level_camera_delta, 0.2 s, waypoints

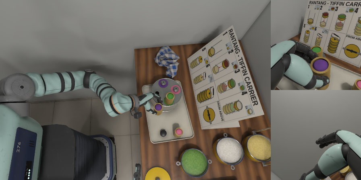R 21 439 -39, 46 -10 88, 88 -5 -47, 81, tips 13 -10 103, 18 89 104, 3 90 105. L 49 716 212, 57 75 -33, -50 0 -87, 32, tips 12 -16 104, 18 -61 105, 4 -61 105. Base. Camera 1707, -6 92 38, 100 7 0

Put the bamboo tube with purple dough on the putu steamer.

R500500501500500500500 L507462525500502500486t501489498i499508499m499504499 B501500500
